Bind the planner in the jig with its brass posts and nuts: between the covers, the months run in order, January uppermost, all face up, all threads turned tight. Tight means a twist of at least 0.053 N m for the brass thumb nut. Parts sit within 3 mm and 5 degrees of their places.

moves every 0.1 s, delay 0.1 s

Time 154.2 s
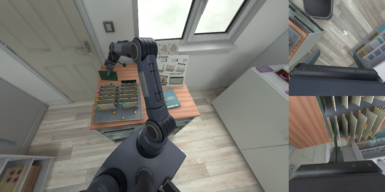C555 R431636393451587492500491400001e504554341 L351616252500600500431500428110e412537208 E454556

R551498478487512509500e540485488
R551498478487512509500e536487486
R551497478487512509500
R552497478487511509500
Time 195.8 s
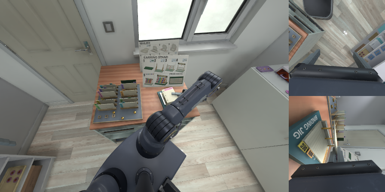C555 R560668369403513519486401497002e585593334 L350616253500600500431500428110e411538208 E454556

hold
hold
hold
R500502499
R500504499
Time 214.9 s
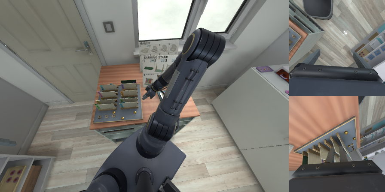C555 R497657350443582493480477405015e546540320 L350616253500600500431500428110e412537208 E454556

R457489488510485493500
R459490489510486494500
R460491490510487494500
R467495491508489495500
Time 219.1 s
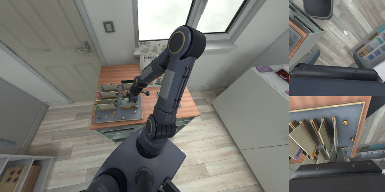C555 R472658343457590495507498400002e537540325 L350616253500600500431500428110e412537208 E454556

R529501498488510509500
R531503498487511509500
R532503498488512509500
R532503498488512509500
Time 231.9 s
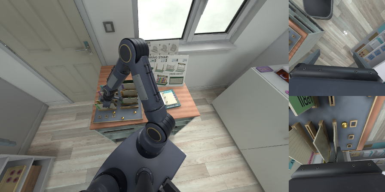C555 R424670339458591496509500400002e493552335 L350616253500600500431500428110e412537208 E454556

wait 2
R501493500
R501486500
R502473500
R504465499499501501500
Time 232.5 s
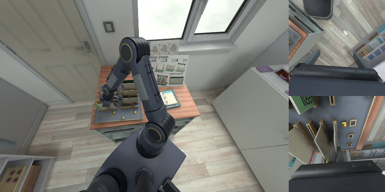C555 R425667339458591496509500400002e494550333 L350616252500600500431500428110e412537208 E454556

R515467499496504503500
R529476499492507505500
R540485500489509507500
R544491499488510508500
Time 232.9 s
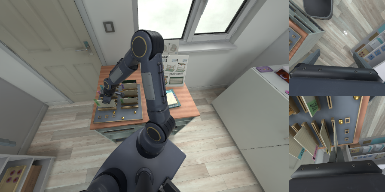C555 R431655339454589494504495400002e508544331 L351616253500600500431500428110e412537208 E454556

R545493499488510509500e557503505
R543493500489510508500e552504499
R542494500489510508500e549504495
R542494500489510508500e546504490
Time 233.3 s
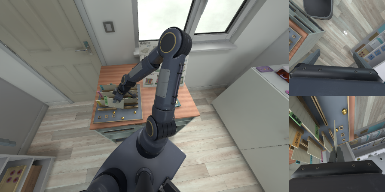C555 R448651339443581487491478403002e531544333 L350616253500600500431500428110e412537208 E454556

R543493500489511508500e540501484
R546493501488511508500e533498479
R548494501487511509500e524496478
R548495502487511509500
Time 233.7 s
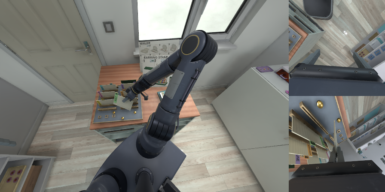C555 R466649339432571484480461410002e548545326 L350616253500600500431500428110e412537208 E454556

R548496503488512509500
R547498505488512509500
R548501507487511509500
R548503510487511509500
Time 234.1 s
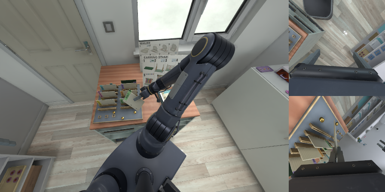C555 R486647341420558485472442423002e555544319 L350616253500600500431500428110e412537208 E454556

R548506512487511508500
R548508514487511508500
R548510516487511509500
R547512517488512509500
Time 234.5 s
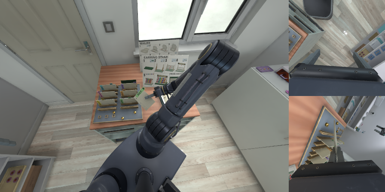C555 R504648345412547489469427438002e564551322 L350616253500600500431500428110e411538208 E454556

R547513518488512509500
R548513519487512509500
R547513519487511509500e527534503
R546513519488511508500
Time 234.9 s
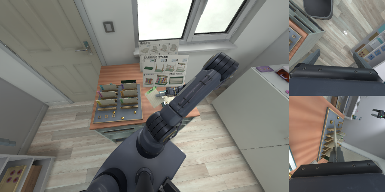C555 R526654354405531498472412461002e576564325 L350616253500600500431500428110e411538208 E454556

R547513519488512509500
R547513519488512509500
R545513519489511508500
R540513517490510507500
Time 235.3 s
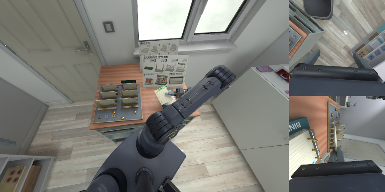C555 R546660363402519509479404482002e586579326 L350616253500600500431500428110e411538208 E454556

R530513513492508506500
R517514507495505504500
R508513503
R502509501
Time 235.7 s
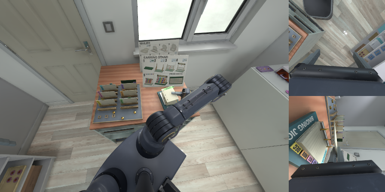C555 R559666368402513518486401496002e590591326 L350616253500600500431500428110e411538208 E454556

R500505500
hold
hold
hold
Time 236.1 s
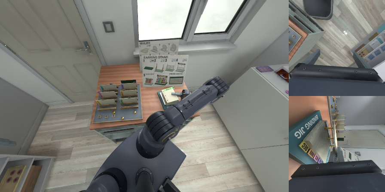C555 R560669369403513519486401496002e591595326 L350616253500600500431500428110e411538208 E454556

hold
hold
R499499498
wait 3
R500501499
R500504499
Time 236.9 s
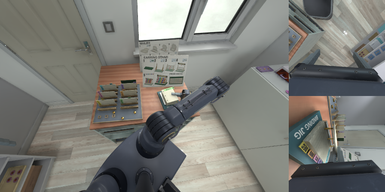C555 R560669368403513519486401496002e591594326 L350616253500600500431500428110e411538208 E454556

R500507499
R499508499500500499500
R499508499501501495500
R499508499502500492500
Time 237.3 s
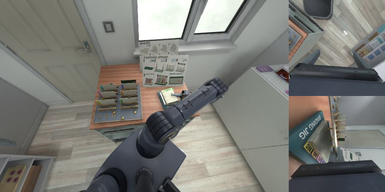C555 R559671368403513519486401496002e591596327 L350616253500600500431500428110e411538208 E454556

R499506498502500491500
R499504499502500492500
R500502499
hold
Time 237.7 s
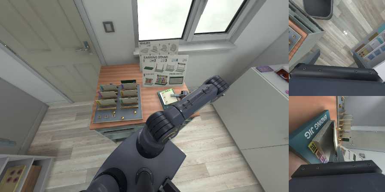C555 R559674368405524520475403494002e590593327 L350616253500600500431500428110e411538208 E454556

hold
hold
R500499499500500500513
hold
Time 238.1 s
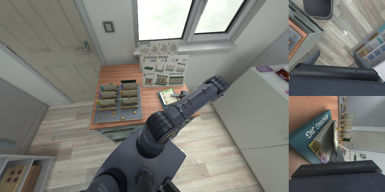C555 R559675368405525519474404494002e590592327 L350616253500600500431500428110e411538208 E454556

hold
hold
hold
hold
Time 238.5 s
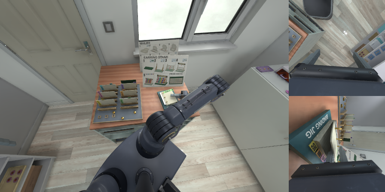C555 R559675368405525519474404494015e590592327 L350616253500600500431500428110e411538208 E454556

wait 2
R503499500501500499500
R508499501501500497500
R519499503502500494500
R530499506502500490500
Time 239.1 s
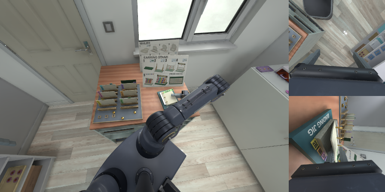C555 R561675369406527520471405493015e590592327 L350616253500600500431500428110e411538208 E454556

R538499509503500487500
R539498510504500486500
R525496509506497487500
R498494507507493489500
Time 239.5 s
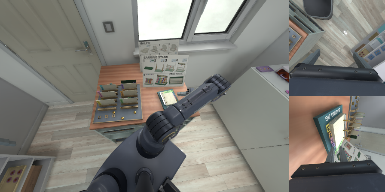C555 R577674373412543521454412488015e590591326 L350616253500600500431500428110e411538208 E454556

R475492507509489491500
R461490506510487492500
R455489506510486493500
R453489505510485493500
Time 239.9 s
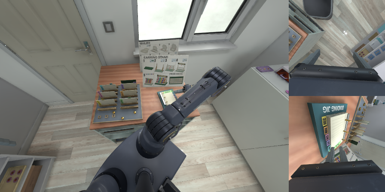C555 R566671376416552514447421468015e585582329 L350616253500600500431500428110e411537208 E454556

R453489505510485493500
R454489505510486493500
R455489505510486493500
R454489506511486492500
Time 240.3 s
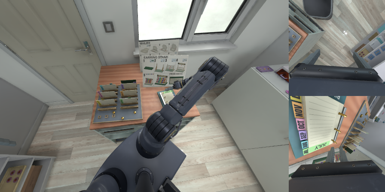C555 R546667379419559504448433446015e576572332 L350616253500600500431500428110e411537208 E454556

R456490506510486493500
R456490506510486493500
R455490506510485493500
R456489506510486493500
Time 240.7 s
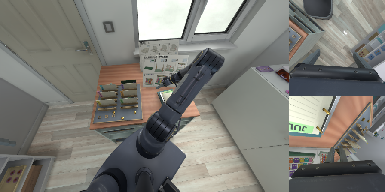C555 R527663382426568497455448427015e567563334 L350616253500600500431500428110e411537208 E454556

R456489506510486493500
R456489506510486493500
R455489507511486493500
R456490507511486493500
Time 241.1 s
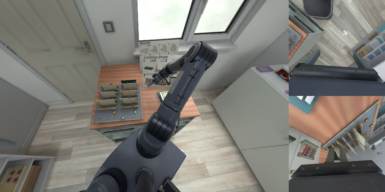C555 R510659384434575493466462414015e558558336 L350616253500600500431500428110e412537208 E454556

R455489507510486492500
R456489507510486492500
R455489507511485493500
R457490507510486493500
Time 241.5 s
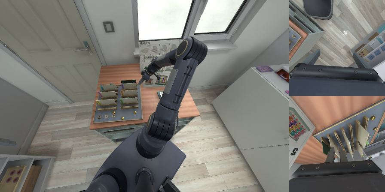C555 R489655388445583492484481403015e548555339 L350616253500600500431500428110e412537208 E454556

R457490508510486493500
R458491507510487494500
R465496506508489495500
R476503504506492496500
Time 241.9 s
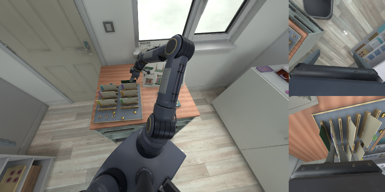C555 R473652391454589494501494400015e537554342 L350616253500600500431500428110e412537208 E454556

R487509502504495498500
R495512500502498499500
R499510499
hold
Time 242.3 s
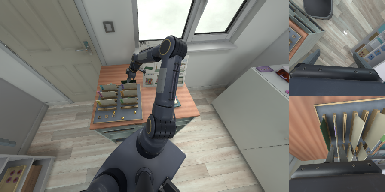C555 R466655392458591496510500400015e532557345 L350616252500600500431500428110e412537208 E454556

hold
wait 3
R502499500
hold
hold
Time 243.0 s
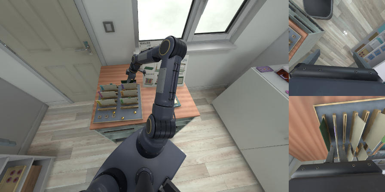C555 R466656393458591496509500400015e532557346 L350616252500600500431500428110e412537208 E454556

hold
R500506499
R500513499
R501523498
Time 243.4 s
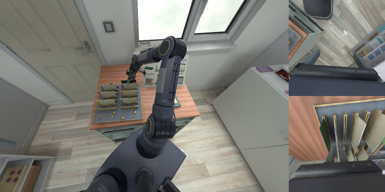C555 R466658393458591496509500400015e532558346 L350616253500600500431500428110e412537208 E454556

R501528499
R501526499
R500517500
R501508499
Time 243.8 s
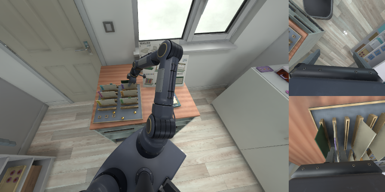C555 R466667392458591496509500400015e531563351 L350616252500600500431500428110e412537208 E454556

hold
hold
R500499499
R500499499500500500484
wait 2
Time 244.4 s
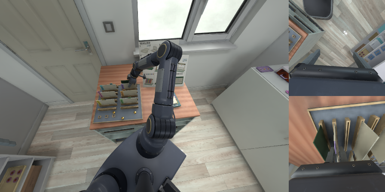C555 R466670392458591496509500400015e531564352 L350616252500600500431500428110e412537208 E454556

hold
hold
hold
R500493499
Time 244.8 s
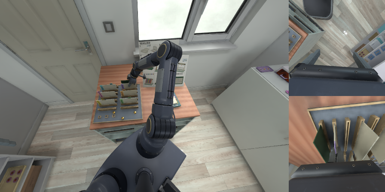C555 R466670392458591496509500400002e531564352 L350616252500600500431500428110e412537208 E454556

R500486499
R501474499
R503466499499501501500
R510469496496504503500
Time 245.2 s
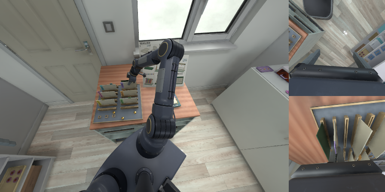C555 R466662392458591496509500400002e531561349 L350616252500600500431500428110e412537208 E454556

R519481493492507506500
R527493490490509508500
R531500489488511509500
R532503489487511509500
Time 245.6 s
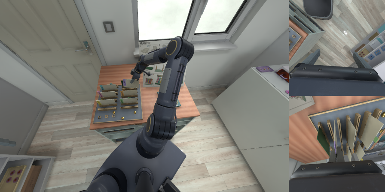C555 R475656390449586491499489401002e539557344 L350616252500600500431500428110e412537208 E454556

R532503489487511509500
R533503489487512509500
R533502489488512509500
R533502489488511509500
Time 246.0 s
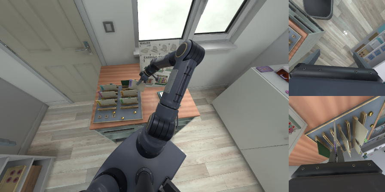C555 R488657385437576485485469406002e550559342 L350616253500600500431500428110e412537208 E454556

R531502490488511509500
R532503490487511509500
R533503490487511509500
R532502490488511509500
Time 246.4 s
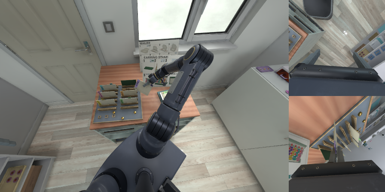C555 R500658382426566484476453415002e559563340 L350616253500600500431500428110e412537208 E454556

R532502490488511509500
R533502491487511509500
R533502491487511509500
R533502491488512509500
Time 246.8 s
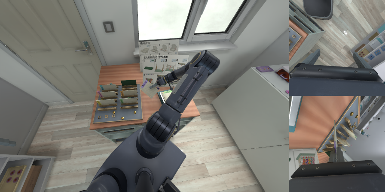C555 R515660378415551487470433432002e567568338 L350616253500600500431500428110e411537208 E454556

R533502491488512508500
R533502491487511509500
R533502491487511509500
R533503491488511509500
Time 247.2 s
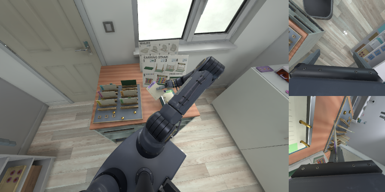C555 R529661375408538493470418451002e575573335 L350616253500600500431500428110e411537208 E454556

R534502491488512509500e520518489
R533502492488511509500
R533502492487511509500
R534503492487512509500
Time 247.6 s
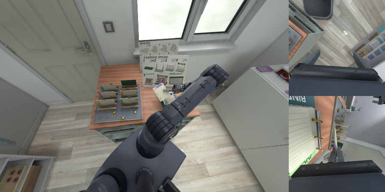C555 R543662372403525504475407472002e583580331 L350616253500600500431500428110e411538208 E454556

R533503492488512509500
R530504493490510508500
R526505494491508507500
R516508495494505504500
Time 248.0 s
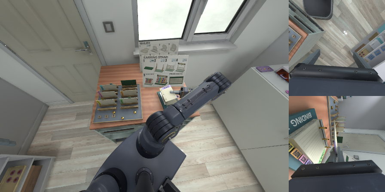C555 R557664369402515516484402492002e589588327 L350616253500600500431500428110e411538208 E454556

R507511497497503502500
R502510499
R501507499
R500503499
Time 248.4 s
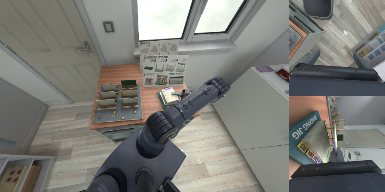C555 R560668369403513519487401497002e591593326 L350616253500600500431500428110e411538208 E454556

hold
hold
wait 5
R499502499
R499504499
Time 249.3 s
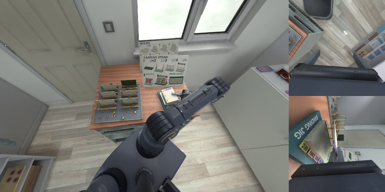C555 R560668369403513519486401497002e591594326 L350616253500600500431500428110e411537208 E454556

R500507499
R500508499500500499500
R499508499501500495500
R499507499503500491500
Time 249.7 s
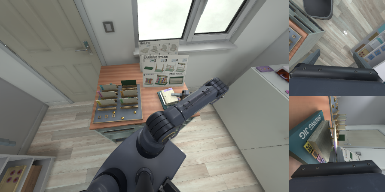C555 R560671369403513519486401497002e591596326 L350616253500600500431500428110e411538208 E454556

R499504499503500491500
R499502499502500493500
R500501499501500496500
hold
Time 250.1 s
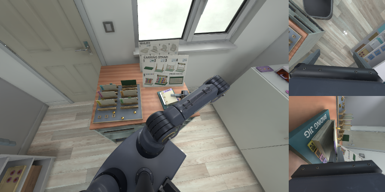C555 R559674369405524520475403494002e590592327 L350616253500600500431500428110e411537208 E454556

hold
hold
R500499499500500500513
hold
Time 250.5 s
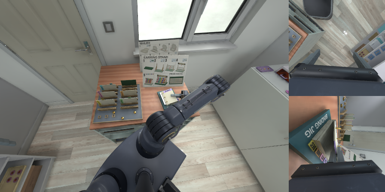C555 R559674369405525520473404493002e590592327 L350616253500600500431500428110e411537208 E454556

hold
hold
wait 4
R503499500500500499500
R509499501501500497500
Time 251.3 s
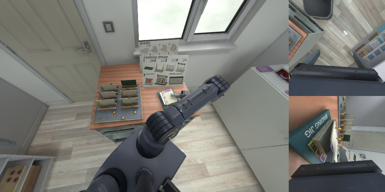C555 R559674369405525520473404493015e590592327 L350616253500600500431500428110e411537208 E454556

R519499504502500493500
R531499506503500490500
R539498509503500487500
R539498510504500486500
